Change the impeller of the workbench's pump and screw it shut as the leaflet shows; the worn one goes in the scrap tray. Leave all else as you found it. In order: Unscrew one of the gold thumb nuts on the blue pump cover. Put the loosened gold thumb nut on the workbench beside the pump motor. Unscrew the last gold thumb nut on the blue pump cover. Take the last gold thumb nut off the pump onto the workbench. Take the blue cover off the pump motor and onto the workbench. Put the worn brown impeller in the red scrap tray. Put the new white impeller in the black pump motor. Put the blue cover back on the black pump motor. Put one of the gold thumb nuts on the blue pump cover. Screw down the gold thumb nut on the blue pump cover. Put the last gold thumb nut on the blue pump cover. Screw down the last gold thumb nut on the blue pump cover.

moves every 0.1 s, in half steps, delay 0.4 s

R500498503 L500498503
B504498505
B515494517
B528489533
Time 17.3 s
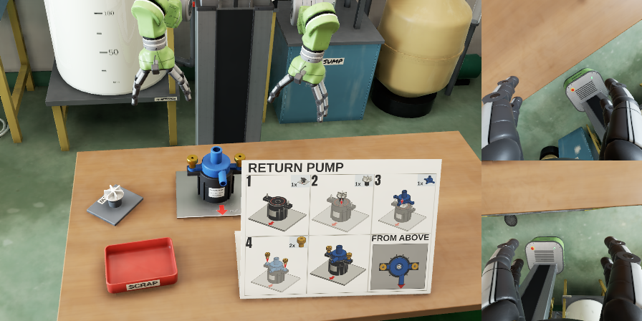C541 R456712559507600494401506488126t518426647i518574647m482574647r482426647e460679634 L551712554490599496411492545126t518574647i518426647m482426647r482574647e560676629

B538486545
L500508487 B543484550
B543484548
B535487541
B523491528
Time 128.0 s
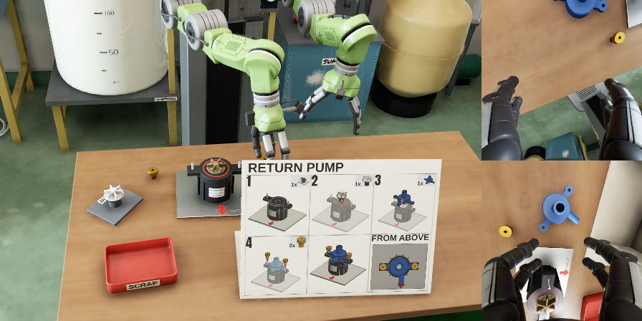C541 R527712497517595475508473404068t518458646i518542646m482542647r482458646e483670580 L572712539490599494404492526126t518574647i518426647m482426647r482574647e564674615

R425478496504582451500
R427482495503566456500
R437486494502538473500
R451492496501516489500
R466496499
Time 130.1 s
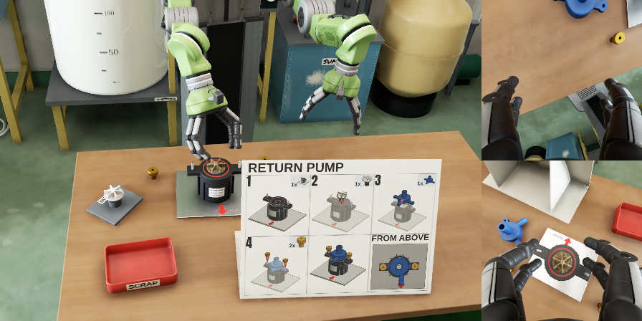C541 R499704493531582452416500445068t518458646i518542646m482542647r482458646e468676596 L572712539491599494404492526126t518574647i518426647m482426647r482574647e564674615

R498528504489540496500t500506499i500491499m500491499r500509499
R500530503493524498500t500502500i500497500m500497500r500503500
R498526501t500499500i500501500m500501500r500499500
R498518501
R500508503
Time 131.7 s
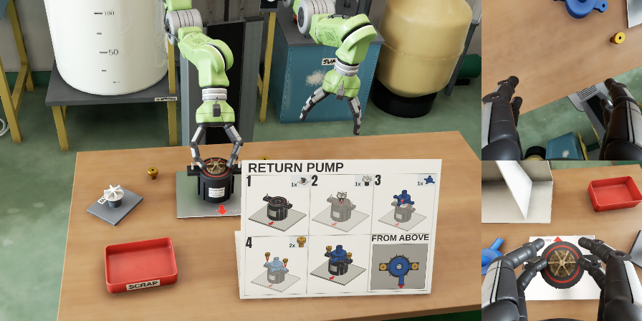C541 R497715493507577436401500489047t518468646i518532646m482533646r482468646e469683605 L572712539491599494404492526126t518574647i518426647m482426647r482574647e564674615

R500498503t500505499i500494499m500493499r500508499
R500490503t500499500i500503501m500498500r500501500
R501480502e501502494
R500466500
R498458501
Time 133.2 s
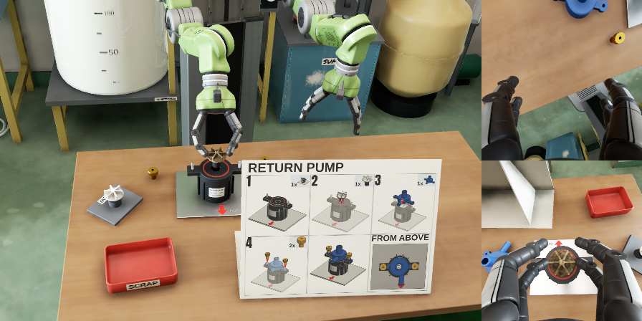C541 R497705493507577436401500489039t518472646i518528647m482529647r482470647e469681603 L572712539491599494404492526126t518574647i518426647m482426647r482574647e564674615

R487496484r500505499
R474494464m500496498
R464494442500502500500
R454496427500504500500m500495498r500506499
R449500420499506498500
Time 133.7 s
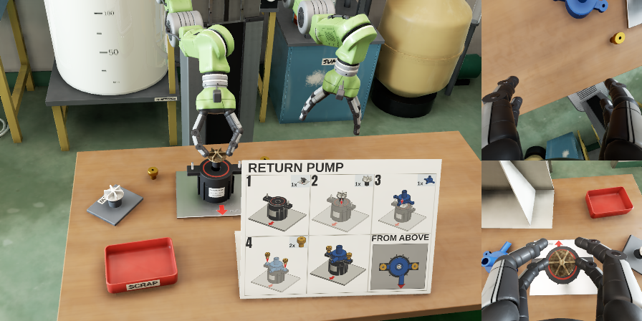C541 R497705493507577436401500489039t518472646i518528647m482529647r482471647e470682601 L572712539491599494404492526126t518574647i518426647m482426647r482574647e564674615

R446502417497508500500m500495499
R446504417498508501500
R445506419498508501500r500506499
R445510419497508500500m500495500
R446512417497508500500r500507499
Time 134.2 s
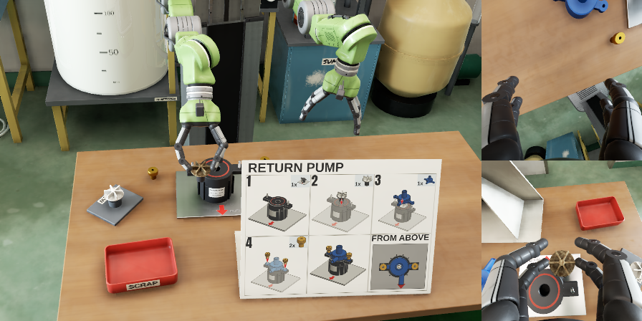C541 R487705477506577437400501492039t518472646i518528647m482529646r482471647e470680589 L572712539491599494404492526126t518574647i518426647m482426647r482574647e564674615

R448514416498508501500
R448516419498506501500m500494499
R451520424497506500500m500493499r500506498
R456522433
R464522449
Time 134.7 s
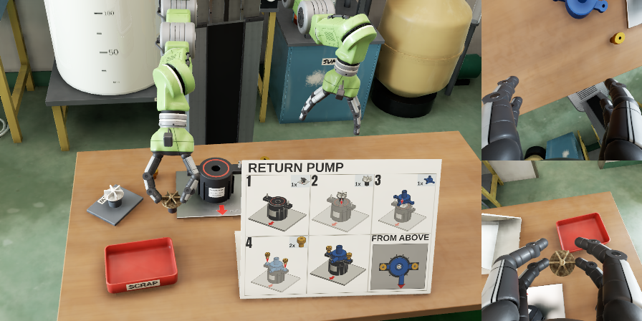C541 R472708454501577437400501499039t518472646i518528647m482529647r482471647e467675569 L572712539491599494404492526126t518574647i518426647m482426647r482574647e564674615

R475522466
R489520483m500492499
R499516496m500492498
R503510503
hold
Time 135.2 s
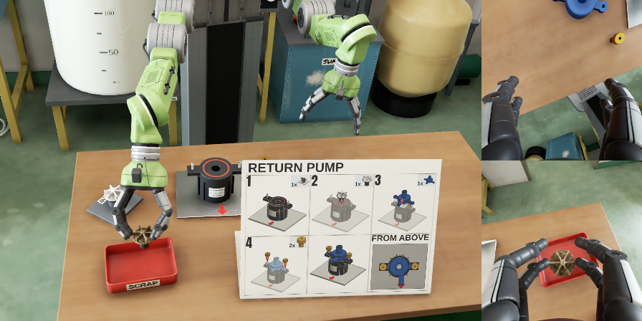C541 R460714434499577437400501503039t518472646i518528647m482529647r482472646e463666551 L572712539491599494404492526126t518574647i518426647m482426647r482574647e564674615

Rr500507499
hold
hold
Rr500508499
R502496506
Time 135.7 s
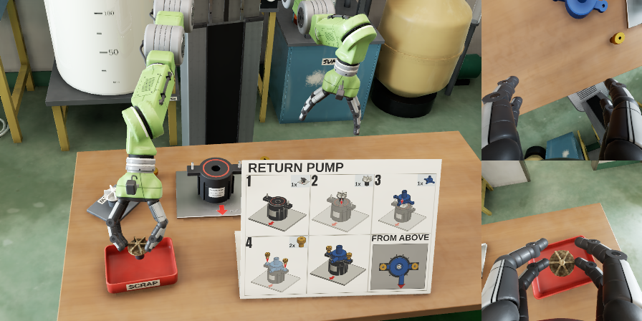C541 R458718431499577436400501503039t518472646i518528647m482528647r482471646e462666549 L572712539491599494404492526126t518574647i518426647m482426647r482574647e564674615

Rm500492498
hold
Rr500509498
hold
hold
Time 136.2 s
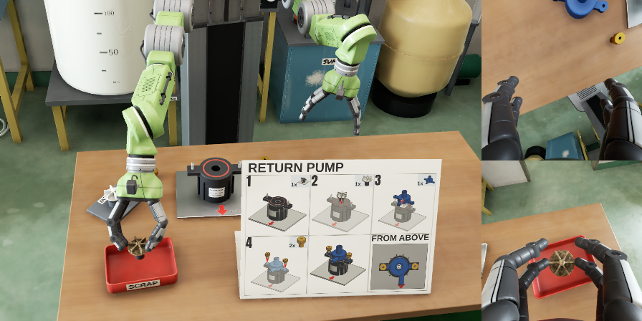C541 R458718431499577436400501503039t518472646i518528647m482528647r482471647e462666549 L572712539491599494404492526126t518574647i518426647m482426647r482574647e564674615

hold
R503516503
R504534502
R503542503r500510498
R500534503498500501500
R500526503r500510497
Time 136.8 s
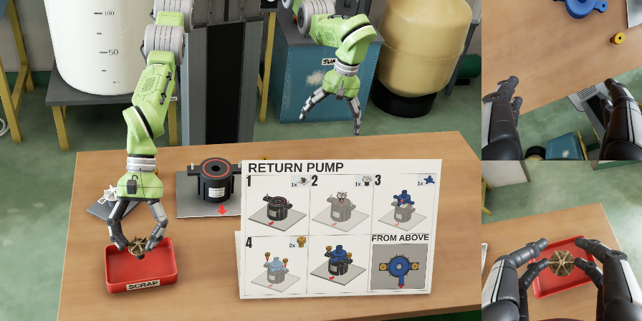C541 R458718431499577436400501503039t518472646i518528647m482528647r482471647e462666549 L572712539491599494404492526126t518574647i518426647m482426647r482574647e564674615

R503514503
hold
R501500504
hold
hold
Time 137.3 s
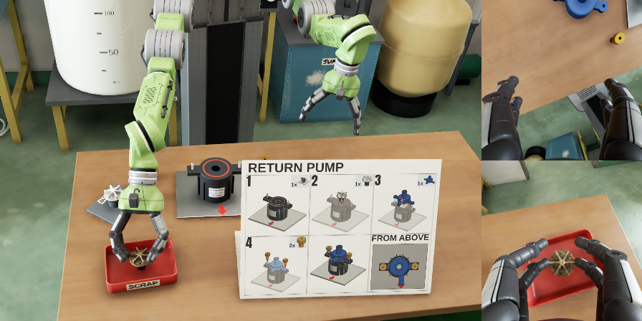C541 R458728431498577436400500503039t518472646i518528647m482529647r482472647e462669548 L572712539491599494404492526126t518574647i518426647m482426647r482574647e564674615

Rt500497500i500504500m500495498r500506498
Rt500492501i500508500m500500499r500500499
Rm500501499r500498499
Rt500495500m500502499r500497500
R501496504m500503500r500497500
Rm500504500r500496501
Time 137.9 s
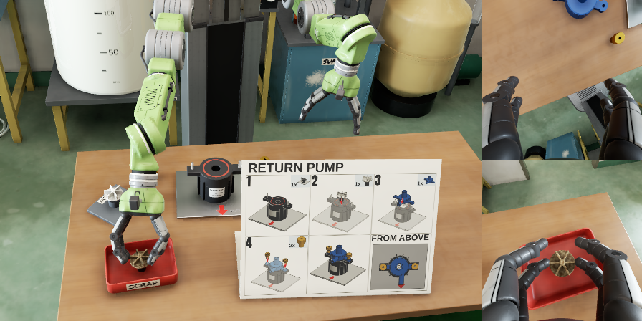C541 R459729431498577436400500503043t518471646i518529647m482529646r482472646e462669548 L572712539491599494404492526126t518574647i518426647m482426647r482574647e564674615

Rm500504501r500495501
Rm500503501
Rm500502501
hold
hold
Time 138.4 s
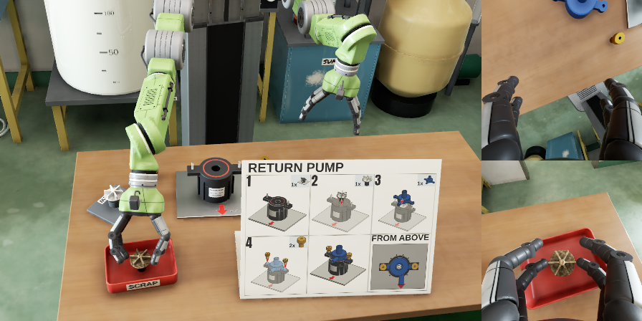C541 R458728431498577436400500503055t518464647i518535647m482532646r482468646e462669549 L572712539491599494404492526126t518574647i518426647m482426647r482574647e564674615

R501488504
R501478504
R501462504e502498499 Le502498496
R499450508e500496503
R484452538504504499500e496512527
R468462569507506499500e490524549 Le500500497
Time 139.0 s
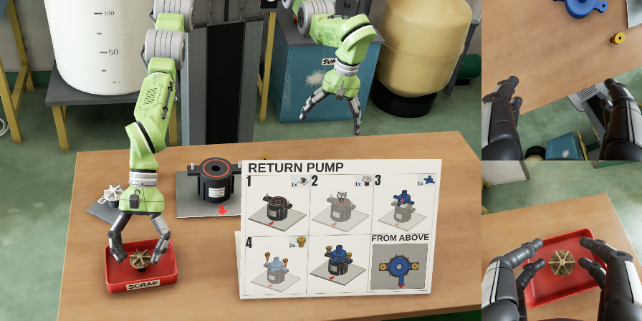C541 R458727431498576436400500503055t518464646i518535647m482536647r482465647e462669549 L572712539491599494404492526126t518574647i518426647m482426647r482574647e564674615

R460480591510508500500
R457490596512512498500
R456498599516514497500
R455500598517514499500
R455502595514512499500
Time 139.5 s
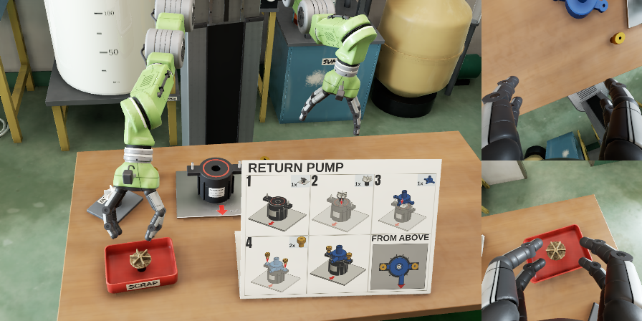C541 R454717441497578438400500506055t518464646i518535647m482536647r482464647e461672556 L572712539491599495404492526126t518574647i518426647m482426647r482574647e564674615

R457504591512510498500
R464502577508508501500
R475500558506504501500
R484500541
R489500524
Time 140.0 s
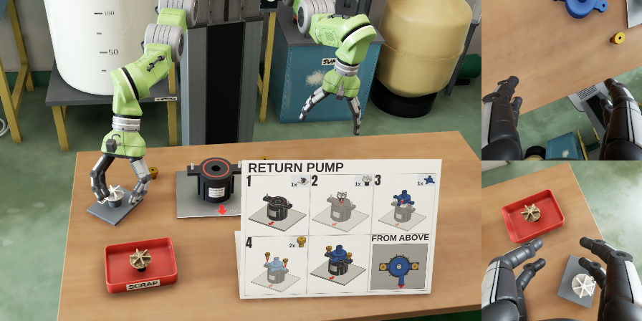C541 R441717469491585449402501518055t518464646i518535647m482536647r482464647e458679576 L572712539491599495404492526126t518574647i518426647m482426647r482574647e564674615

R494498512
hold
hold
hold
R495518504500484500500
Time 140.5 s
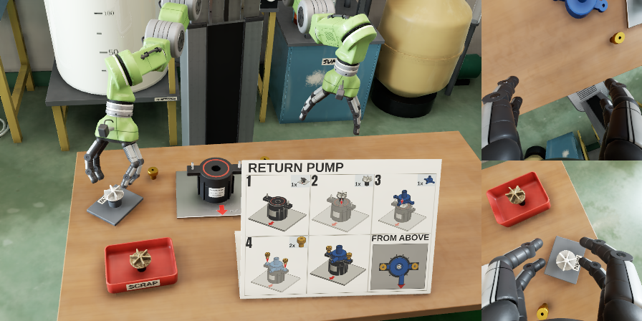C541 R437717479490586451402500520055t518464646i518535647m482536647r482464647e458681583 L572712539491599494404492526126t518574647i518426647m482426647r482574647e564674615

R491538505500468500500
R493544503500472500500
R496538501500482500500
R500530503
R501518504
R501506504
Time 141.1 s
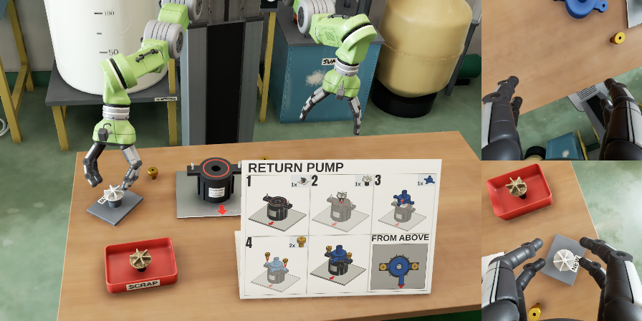C541 R436722479497587450400500506055t518464646i518535647m482536647r482464647e456683584 L572712539491599494404492526126t518574647i518426647m482426647r482574647e564674615

hold
hold
hold
Rt500503500i500497500m500497500r500503500
R501498502t500505500i500495500m500495500r500505500
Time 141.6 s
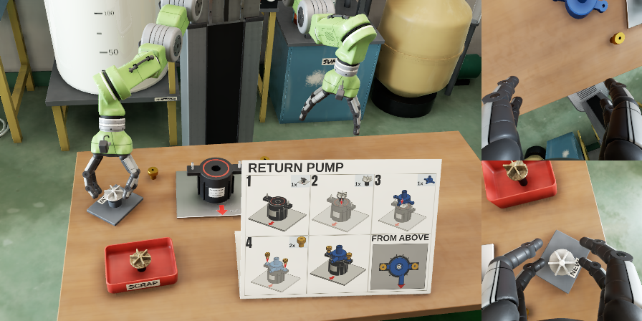C541 R435728479500587450400500500055t518464646i518535647m482536647r482464647e455685584 L572712539491599494404492526126t518574647i518426647m482426647r482574647e564674615

Ri500495500m500495500
Rt500505500i500495500m500495500r500505500
Rt500502499i500497499m500496499
Rt500505499i500493498m500492498r500508498
Rt500501500i500498500m500498500r500502500
Rt500504500i500495500m500494499r500507499
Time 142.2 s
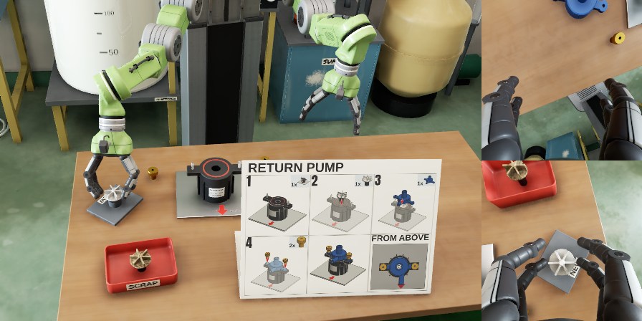C541 R435728479500587450400500500046t518468647i518531647m482531647r482469647e455685584 L572712539491599494404492526126t518574647i518426647m482426647r482574647e564674615

R501496502i500496500m500493499r500507499
R501488502t500504499i500495499m500492498r500508498
R500478503t500498501i500503501m500499500r500501500
R500466503t500497501i500505501m500499500
R500458503
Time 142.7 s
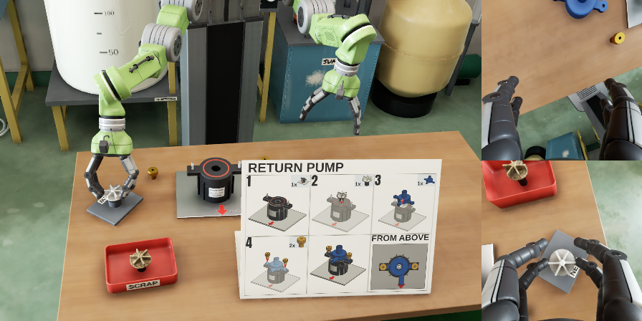C541 R435728479500587450400500500034t518474646i518525646m482529647r482471647e455685584 L572712539491599494404492526126t518574647i518426647m482426647r482574647e564674615

R501462502m500498500
R501470502m500497500r500502500
R503482503r500503500
hold
Rm500497499
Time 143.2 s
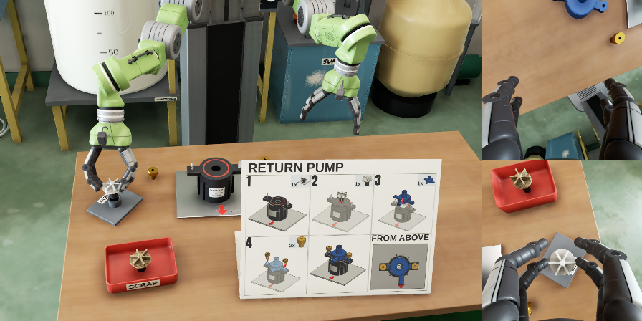C541 R435721479500587450400500500039t518472647i518527647m482530647r482471647e455682584 L572712539491599494404492526126t518574647i518426647m482426647r482574647e564674615

Rr500504499
R503494503m500496499
R518480506500498500500
R539464510500494500500
R562450517500486500500r500504499
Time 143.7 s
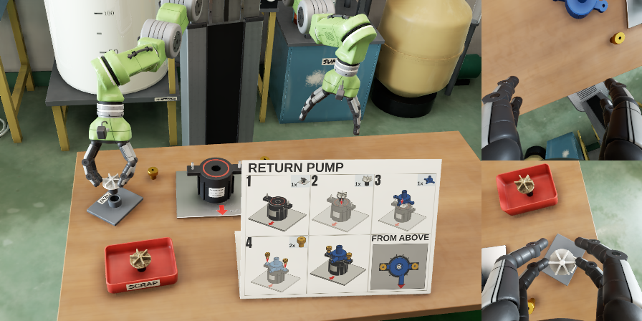C541 R435718479500587450400500500039t518472647i518528647m482529647r482471647e455681583 L572712539491599494404492526126t518574647i518426647m482426647r482574647e564674615

R582444522503478500500m500495499
R594446525503472500500e520490499
R598450524503466500500r500505499e520496497
R601456524502464499500e520498497
R602462525502462499500r500505498e522496495
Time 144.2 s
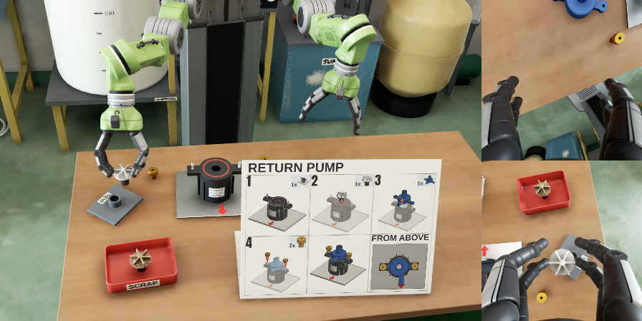C541 R448709482504587451400500491039t518472647i518528647m482529647r482471647e458678585 L572712539491599494404492526126t518574647i518426647m482426647r482574647e564674615

R607470527500464497500e523496497
R607476527500466497500m500494499e524496501
R607488527500472497500r500505499e527498504
R600500525499478498500e525506506 Le500498497
R577518520499486498500
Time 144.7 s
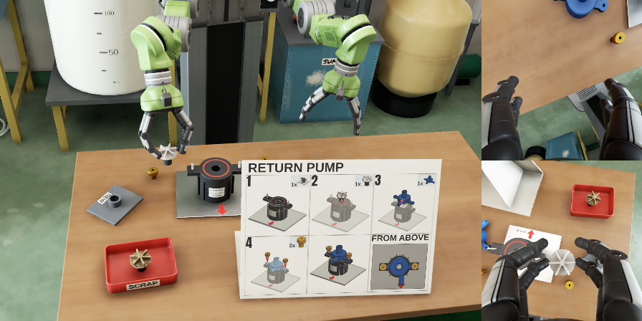C541 R472699487517587454407499463039t518472647i518528647m482529647r482471646e463678585 L572712539491599495404492526126t518574647i518426647m482426647r482574647e564674615

R550532514m500494499r500506499
R523532507
R507524505
R500512503m500493499
Rr500507500
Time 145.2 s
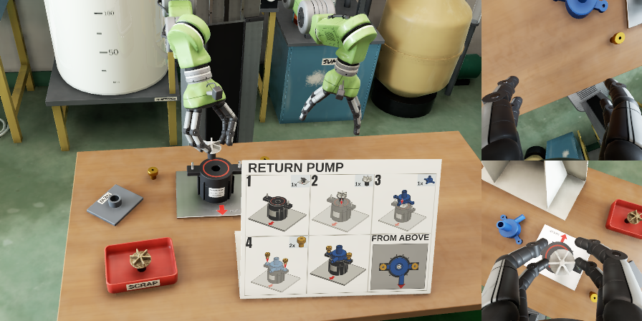C541 R497699493527587458416499446039t518472647i518528647m482529647r482471646e469679587 L572712539491599494404492526126t518574647i518426647m482426647r482574647e564674615

Rm500493498
hold
hold
hold
Rr500508498
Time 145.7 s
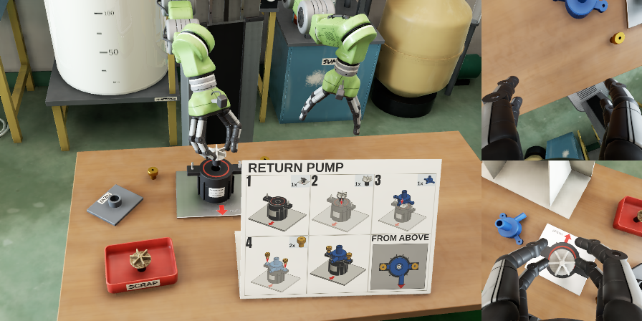C541 R499704493527587458416500445039t518472647i518528647m482528647r482471647e470682589 L572712539491599494404492526126t518574647i518426647m482426647r482574647e564674615

R498498501
hold
Rr500508498
hold
hold
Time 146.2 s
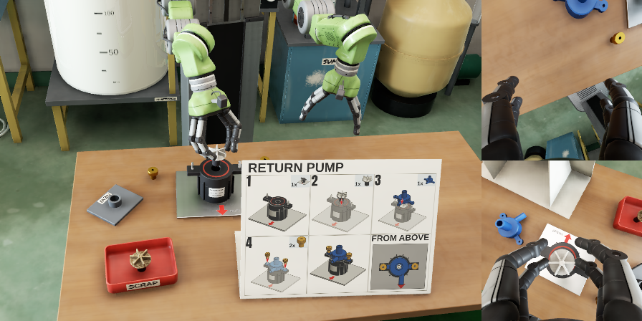C541 R499704493527587458416500445039t518472647i518528647m482528646r482471647e469681589 L572712539491599494404492526126t518574647i518426647m482426647r482574647e564674615

R500506503497500500500m500492499r500508498
R498516504
R499518506r500508497
R500514503499500498500
R501514502
R500514503m500491498
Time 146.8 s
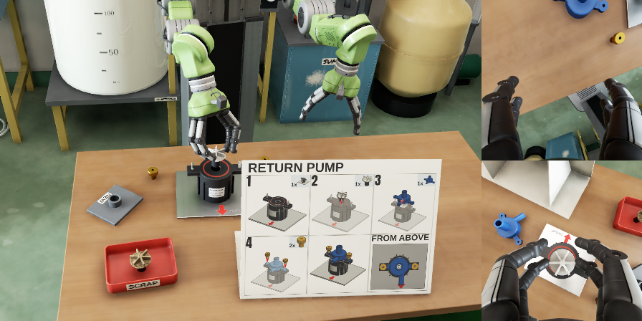C541 R499705493527586457416500445039t518472647i518528647m482529647r482472647e469682589 L572712539491599494404492526126t518574647i518426647m482426647r482574647e564674615

R500514503
R500514503r500508499
R500514503
R500512503m500490498
R500512503
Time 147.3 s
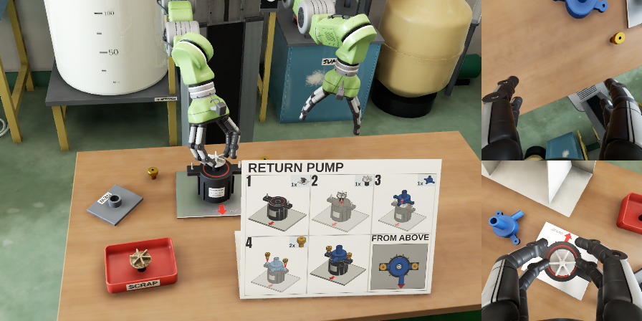C541 R499710493528586457416500445039t518472647i518528647m482529647r482472646e469684591 L572712539491599494404492526126t518574647i518426647m482426647r482574647e564674615

R500510503
R501506502
hold
hold
R500498503
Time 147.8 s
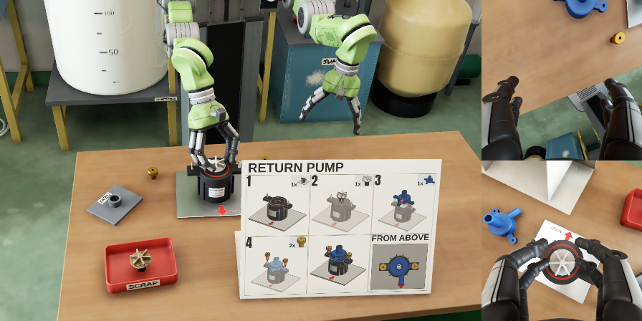C541 R499714493528586457416500445039t518472647i518528647m482528647r482471647e469686592 L572712539491599494404492526126t518574647i518426647m482426647r482574647e564674615

Rt500497500i500503500m500493498r500506499
Rt500492500i500508500m500499498r500500499
Rm500501498r500498499
Rm500502499r500498499
Rm500503500r500497500
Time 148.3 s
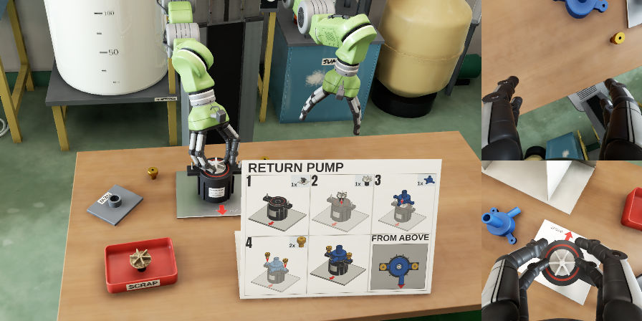C541 R499715493528586457416500445040t518472647i518528647m482528647r482471647e469686592 L572712539491599494404492526126t518574647i518426647m482426647r482574647e564674615

Rm500504500r500496500
Rm500505501r500496501
hold
Rm500503501r500498500
Rr500499500
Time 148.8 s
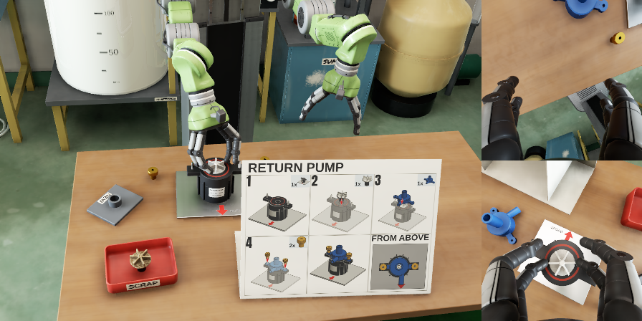C541 R499714493528586457416500445055t518464647i518535647m482531645r482468646e469686592 L572712539491599494404492526126t518574647i518426647m482426647r482574647e564674615

hold
Rt500497500i500503500m500503500r500497500
R500490503t500492500i500509500m500508500r500492500
R500478503t500490500i500510500m500510500r500490500
R500462503
R507452502500496503500
R537462501498472517500
R567480503496446534500
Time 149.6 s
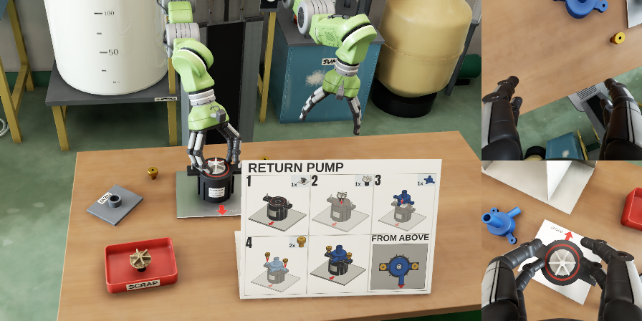C541 R499713493528586457416500445065t518459647i518540647m482540647r482460647e469686592 L572712539491599494404492526126t518574647i518426647m482426647r482574647e564674615

R575496504497426544500
R571506502498416545500
R564510503500410541500
R558512505503410539500
R555514505505408535500
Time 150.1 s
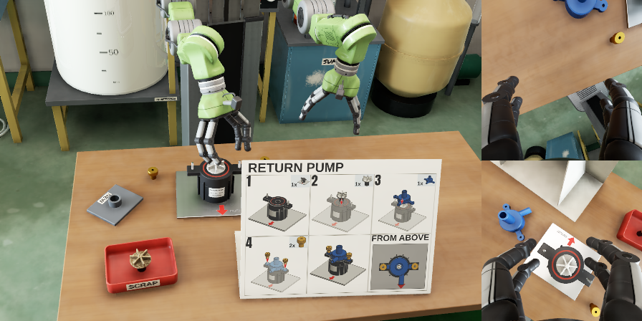C541 R508705494524590463435486425075t518454647i518545647m482546646r482454647e475680584 L572712539491599494404492526126t518574647i518426647m482426647r482574647e564674615

R554516503505408532500
R555518502507406528500
R558520502510404525500
R564524503513404520500
R565528504514412517500
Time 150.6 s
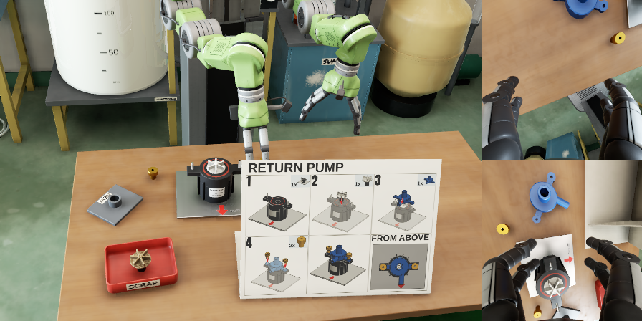C541 R524709494513597481521479405075t518454647i518546647m482546646r482454647e487673572 L572712539491599494404492526126t518574647i518426647m482426647r482574647e564674615

R558528505509436511500
R548524505505466503500
R534518504502486499500
R520512502499496498500
R508506504
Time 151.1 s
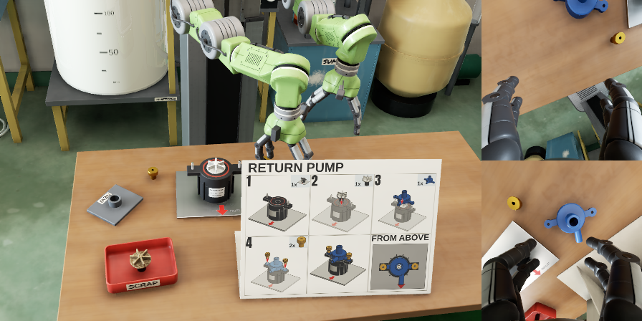C541 R541717495501600499588499453075t518454647i518546647m482546646r482454647e501665560 L572712539491599494404492526126t518574647i518426647m482426647r482574647e564674615

hold
hold
hold
hold
hold
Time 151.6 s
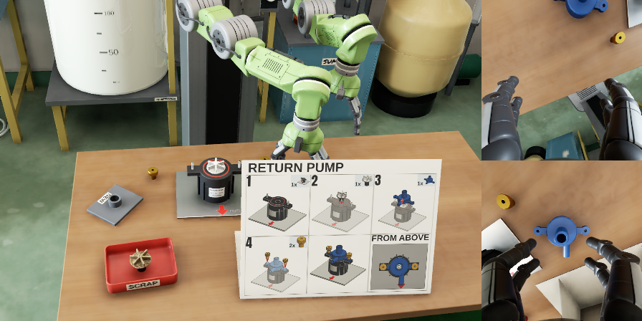C541 R548721495500600501593500463075t518454647i518546647m482546646r482454647e504664559 L572712539491599494404492526126t518574647i518426647m482426647r482574647e564674615

R497498503
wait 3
R503516513500502500500
R506532523
R505550522
R503558513
R501556507
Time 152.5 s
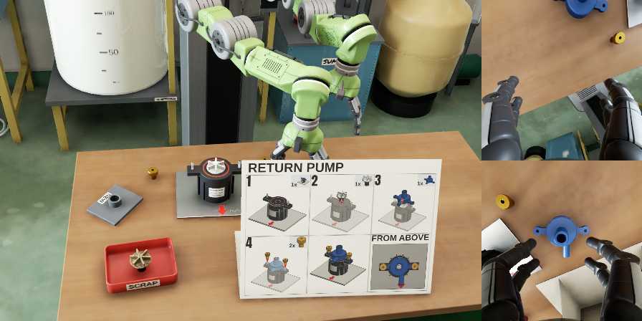C541 R548722496500600500592500462075t518454647i518546647m482546646r482454647e504665560 L572712539491599494404492526126t518574647i518426647m482426647r482574647e564674615

R498546504
R497532503
R497520503
hold
hold
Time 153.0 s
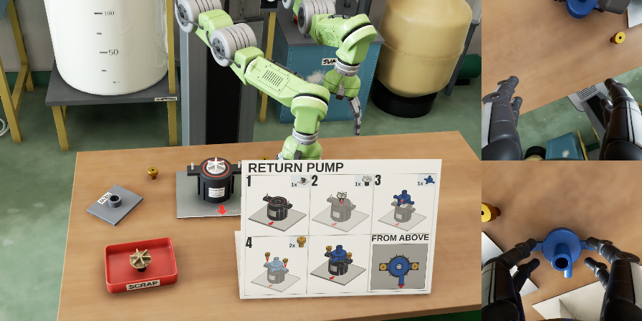C541 R549735499500600501592500462075t518454647i518546647m482546646r482454647e504671562 L572712539491599494404492526126t518574647i518426647m482426647r482574647e564674615

hold
Rt500505500i500495500m500495500r500505500
hold
Rt500505500i500495500m500495500r500505500
Rt500505500i500495500m500495500r500505500
Rt500505500i500495500m500495500r500505500
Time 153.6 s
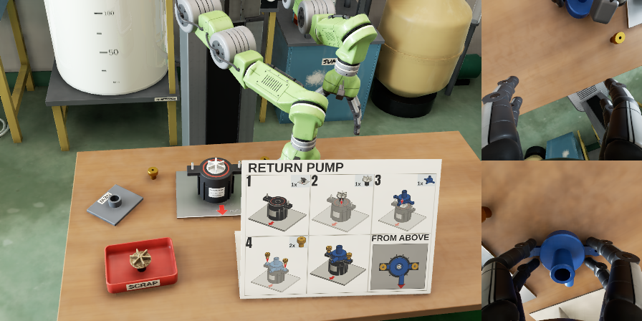C541 R549739499500600500592500462075t518454647i518546647m482546646r482454647e504673562 L572712539491599494404492526126t518574647i518426647m482426647r482574647e564674615

Rt500505500i500495500m500495500r500505500
Rt500505500i500495500m500495500r500505500
Rt501500500i500499500m500499500r500501500
R498496501t500504499i500493499m500493499r500506499
R498488501t500509498i500487498m500487498r500513498
